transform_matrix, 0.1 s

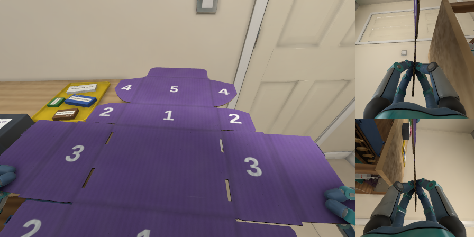R 236 -209 134, 51 86 2, 56 -35 75, 1, tips 0 -6 123, 8 0 123, 0 8 123, -6 0 123. L 274 262 133, 63 -77 4, -49 -44 -75, 1, tips 0 6 122, 8 0 123, 0 -8 123, -6 0 122. Base. Head 0 40. Camera 160 0 350, 76 0 -65, 0 -100 0
right matrix: -0.653 0.558 0.513 0.236 0.378 -0.347 0.858 -0.209 0.656 0.754 0.015 0.134; gripper: 0.001; thumb: 0.000 -0.006 0.123; index: 0.008 0.000 0.123; middle: 0.000 0.008 0.123; ring: -0.006 0.000 0.123
left matrix: -0.598 -0.491 0.634 0.274 -0.454 -0.444 -0.773 0.262 0.660 -0.750 0.043 0.133; gripper: 0.001; thumb: 0.000 0.006 0.122; index: 0.008 0.000 0.123; middle: 0.000 -0.008 0.123; ring: -0.006 0.000 0.122
base: 0.000 0.000 0.000
head: 0.001 0.701

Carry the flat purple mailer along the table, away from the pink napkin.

right matrix: -0.653 0.556 0.513 0.236 0.379 -0.347 0.858 -0.210 0.655 0.755 0.016 0.134; gripper: 0.000; thumb: 0.001 0.022 0.100; index: -0.028 -0.002 0.088; middle: 0.001 -0.028 0.088; ring: 0.028 -0.002 0.091
left matrix: -0.600 -0.487 0.634 0.276 -0.455 -0.445 -0.772 0.263 0.658 -0.751 0.045 0.132; gripper: 0.000; thumb: 0.001 -0.015 0.106; index: -0.027 -0.002 0.091; middle: 0.001 0.029 0.086; ring: 0.030 -0.002 0.081
base: 0.008 -0.001 0.023
